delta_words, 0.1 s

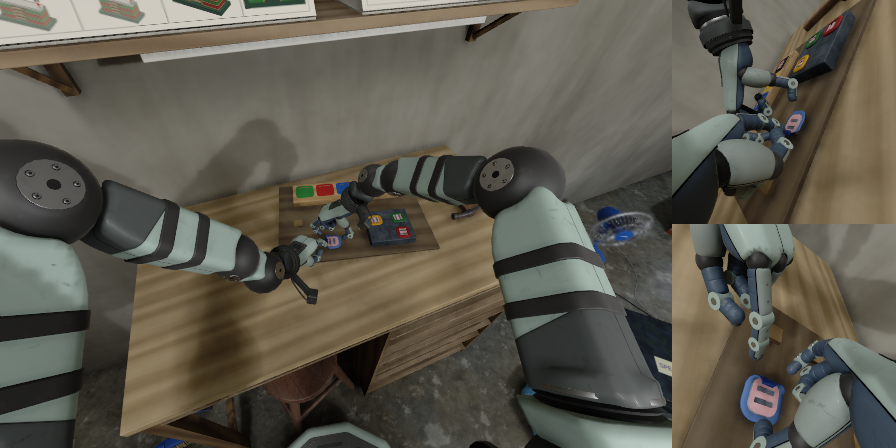R -10 556 453, 3 99 -12, -96 6 26, 35, tips 13 7 93, 13 72 94, 5 36 62, -9 34 55. L -59 553 372, 9 97 22, -39 24 -89, 0, tips 27 -65 79, 24 -92 102, 5 -34 54, -8 -32 49. Base. Head -8 48. Camera 589, 0 75 67, 100 0 0

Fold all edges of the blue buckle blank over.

R left 1 down 1 near 1 cw 14 open 1t500499501i500501500m500500500r500500500 L left 10 down 2 away 12 cw 13 tipright 1t500500500i500500500m500500501r500500500 B500500500
